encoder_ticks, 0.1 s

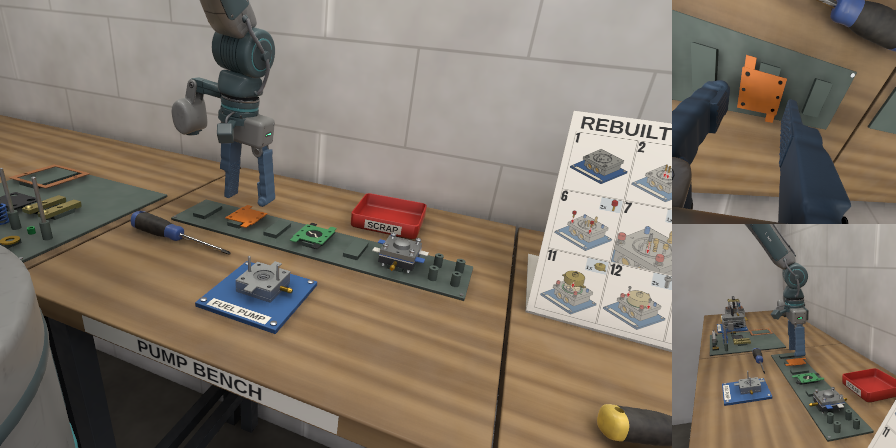R joints 1 46 98 11 36 -8, 605 18 61, 1 11 -99, 3 99 11, 59. Torso joints 291. Base. Camera -52 -417 372, 85 30 -43, 36 -93 7
2058,2570,3168,2172,2455,1956,59,291,0,0,2048

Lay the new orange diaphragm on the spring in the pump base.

2058,2577,3169,2173,2448,1953,59,291,0,0,2048
